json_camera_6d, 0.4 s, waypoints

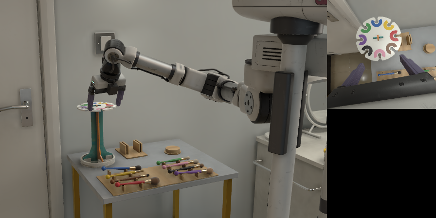R -212 -16 1507, -23 77 60, 84 -16 52, 100. Camera 1377, 1 -97 -23
{"arm": {"position": [-0.212, -0.016, 1.507], "rotation": [-0.494, -0.622, 0.608, 0.839, -0.159, 0.520], "gripper": 0.100}}

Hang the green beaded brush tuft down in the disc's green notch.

{"arm": {"position": [-0.173, -0.013, 1.490], "rotation": [-0.734, -0.471, 0.490, 0.655, -0.299, 0.695], "gripper": 0.063}}
